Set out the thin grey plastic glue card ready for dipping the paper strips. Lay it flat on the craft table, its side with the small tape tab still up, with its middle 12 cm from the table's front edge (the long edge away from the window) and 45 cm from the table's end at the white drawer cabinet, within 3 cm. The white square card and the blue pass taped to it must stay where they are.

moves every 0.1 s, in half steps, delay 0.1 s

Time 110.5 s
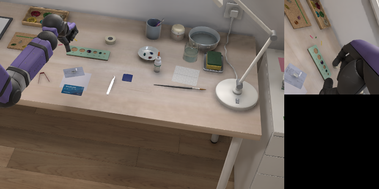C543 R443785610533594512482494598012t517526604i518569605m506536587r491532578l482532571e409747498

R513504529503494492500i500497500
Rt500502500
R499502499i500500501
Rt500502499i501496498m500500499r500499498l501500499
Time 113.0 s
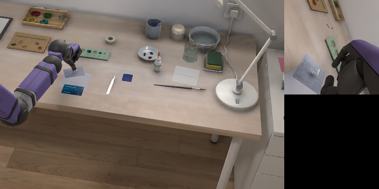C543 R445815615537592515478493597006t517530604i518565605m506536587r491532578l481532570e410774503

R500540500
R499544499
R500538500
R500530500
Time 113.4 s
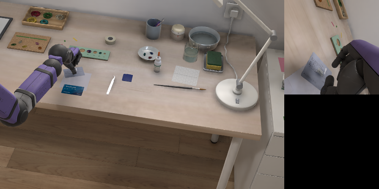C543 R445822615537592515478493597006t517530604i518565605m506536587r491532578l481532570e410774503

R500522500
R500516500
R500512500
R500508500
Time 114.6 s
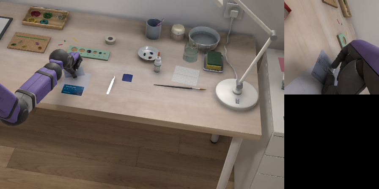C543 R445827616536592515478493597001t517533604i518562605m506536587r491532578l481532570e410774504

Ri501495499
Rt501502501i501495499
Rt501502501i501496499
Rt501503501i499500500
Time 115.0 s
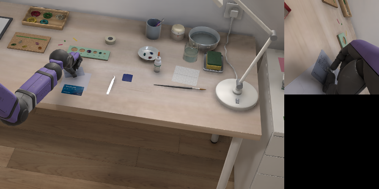C543 R446827616536592515478493597000t517536603i519557604m506536587r491532578l481532570e410774504

Rt501503501i500501500
Rt501499500i500499499
Rt501500499i501497498m500499497r500499497l501500498
Rm500498496r500499496l502499496
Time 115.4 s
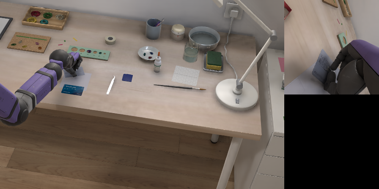C543 R446827616536592515478493597000t517538603i520556603m506536587r491532578l481532570e410774504

Rt501501500i500498499m500498496r500499496
Ri500498500m500498496r500499496l502499496
Rt501501501m500498496r500499496
Rt501501501i500498500m500499496r500499496l501500498
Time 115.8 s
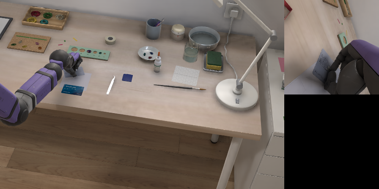C543 R446828615536592515478493597000t517539602i520553601m506534582r491530574l483531565e410774504

Rt501502500r500499496l501501498
Rm500500497
Ri501498499r500500497
hold
hold
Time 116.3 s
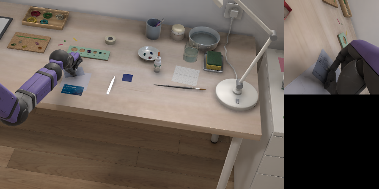C543 R446827615536592515478493597000t517540603i520553602m506533577r492529570l483531562e410774504

hold
R499498499t500501500i499499499
R499490499m500501502r500501500l500500502
R499482499r500500501l500500503
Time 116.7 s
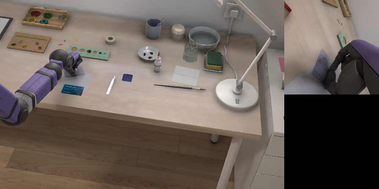C543 R445827615536592515478493597000t517540603i520553602m506533577r492530570l483531562e410774504

R500474500i500499500m500501503r500500501
R500468500r500500501
R500468500l501500502
R500480500
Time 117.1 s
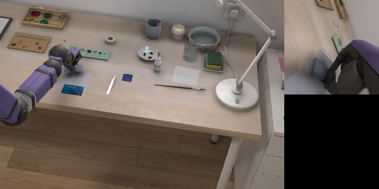C543 R445821615536592515478493597000t517540603i520552602m507534580r492530572l482531564e410774503

hold
hold
R500500500
R504498499
R519494493500502500500
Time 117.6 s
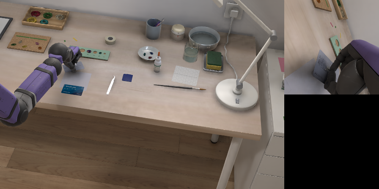C543 R445819615536592515478493597000t517540603i520552602m507534580r492530573l483531565e410774503

R537492487500504500500
R554490479500506500500
R569490473501510499500
R580492468501514499500
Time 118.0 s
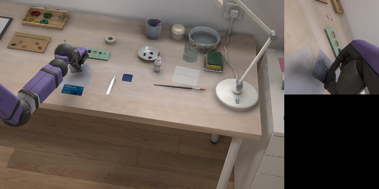C543 R454818612537592513482493598000t517540603i520552602m507534580r492530573l483531565e413774503

R589494465501516499500
R596494464501518499500
R596496464501518499500
R594498463500520500500
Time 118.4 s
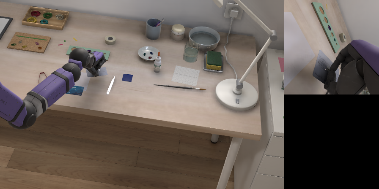C543 R474816604539592510494492599000t517540603i520552602m507534580r492530573l483531565e418774501

R596500461500522500500
R597502463501522499500
R596504461501520499500
R597504463501520499500
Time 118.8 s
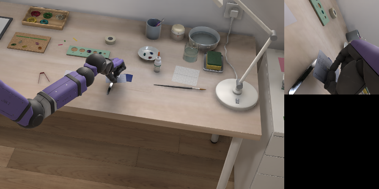C543 R494817596540591504509491599000t517540603i520552602m507534580r492530573l483531565e424772500

R596506464500518497500
R589510465500516497500
R581514467501514499500
R574516471501510499500
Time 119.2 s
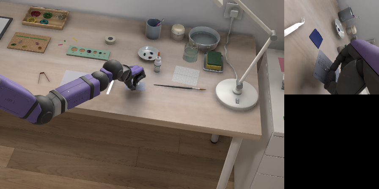C543 R514818588541591500522491597000t517540603i520552602m507534580r492530573l483531565e432768501

R564516475501508499500
R550520480
R539524485
R529524489
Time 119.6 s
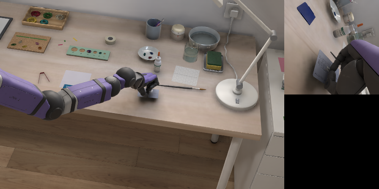C543 R527823583542591498526490596000t517540603i520552602m507534580r492530573l483531565e441763502

R516522493
R506520497
R501516499
hold
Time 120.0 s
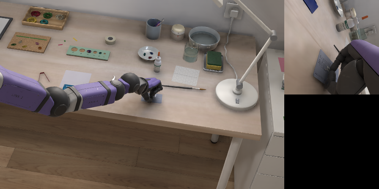C543 R530827582542591498526490596000t517540603i520552602m507534580r492530573l483531565e445760503

hold
hold
hold
R499502499t501500500i500499500r500501500l499500500
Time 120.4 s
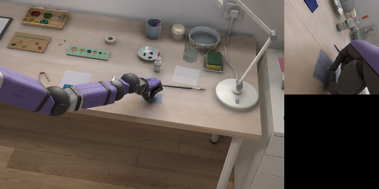C543 R530827582542591499526489596000t517540603i520553602m507534580r492530573l483531565e445759503

R499500499t500498500i500501500r500499500l501500500
R499498499t500497500i500503501r500499500l501500500
R500496500t499495500i499504501r500499500l501500500
R501490501t500492500i498510502m500500502r500501501l500500502
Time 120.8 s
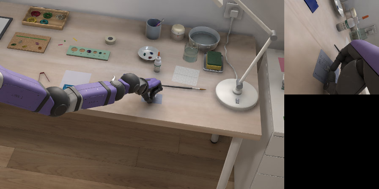C543 R530827582542591498526490596000t517537603i520554603m507534580r492530573l483531565e445760503

R500478500t499486502i497517503m500501503r499501502
R497466497t499486503i498518502m500501503r499501503l500501503
R492452491t499491502m500501503r499501503
R485440487m500501503l500501502
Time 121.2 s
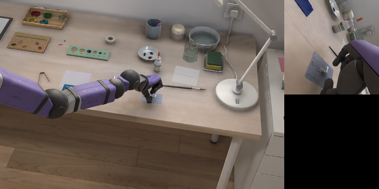C543 R530822582542591499526489596016t516523605i517572606m507535583r491531576l482531567e444761502

R474432478t501499500m500501503l500501502
R465430469l500501502
R461440465l500501502
R461452465
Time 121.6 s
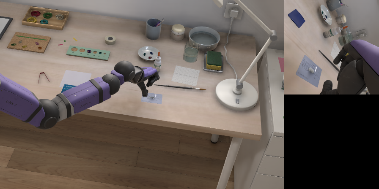C543 R524807576542591499526489596020t517521605i517576605m507536586r491531578l482532569e438768497

R464460468l500500502
R470468471
R481482483
R493494496499500501500
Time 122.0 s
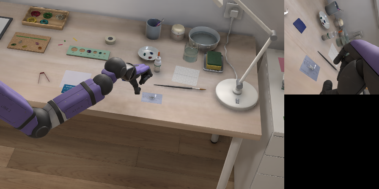C543 R517799570542591499526489596020t517521605i517576605m507536587r491532578l482532570e432773491

hold
R501500501
hold
hold
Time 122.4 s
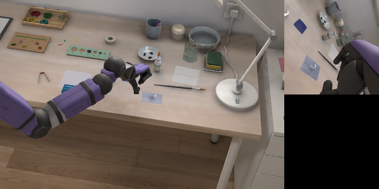C543 R516799570542591498526490596020t517521605i517576605m507536587r491532578l482532570e432773491

hold
hold
hold
hold
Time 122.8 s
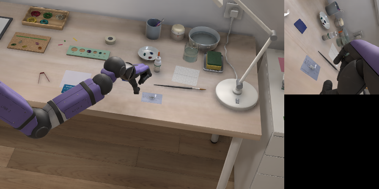C543 R516799570542591498526490596020t517521605i517576605m507536587r491532578l482532570e432773491

hold
hold
hold
hold
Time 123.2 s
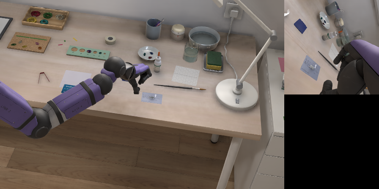C543 R516799570542591498526490596020t517521605i517576605m507536587r491532578l482532570e432773491

done
